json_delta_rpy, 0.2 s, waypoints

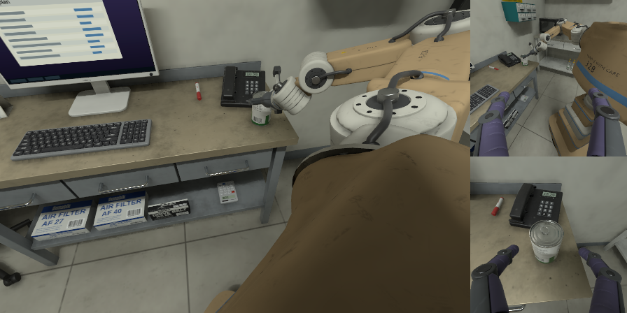R 325 -662 885, 51 -63 -59, -77 -63 0, 100, tips 0 -58 146, 0 58 147. L 393 95 1158, -35 -85 -40, -93 36 6, 126, tips 0 75 146, 0 -74 147. Camera 70 -68 1302, 37 -57 -74, -84 -55 0

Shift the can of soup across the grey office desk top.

{"right": {"position": {"x": 16.8, "y": -14.3, "z": -22.3}, "rotation": {"roll": -0.7, "pitch": -0.3, "yaw": 0.1}, "grip": 0.63, "thumb": {"thumb_x": 0.0, "thumb_y": 9.8, "thumb_z": -0.1}, "index": {"index_x": 0.0, "index_y": -11.3, "index_z": 0.0}}, "left": {"position": {"x": 0.3, "y": 0.0, "z": -0.1}, "rotation": {"roll": -0.1, "pitch": 0.0, "yaw": 0.0}}}
